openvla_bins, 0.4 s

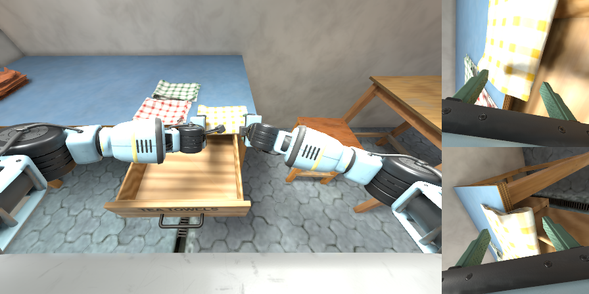R 104 -85 633, -12 -26 96, -2 97 26, 89. L -72 -80 627, 7 -27 96, 0 96 27, 88. Base. Head 0 52. Camera 1251, 0 -62 -78

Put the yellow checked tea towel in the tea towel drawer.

128 120 138 127 129 128 120 128 119 137 128 128 128 117 128 128 128 128 128
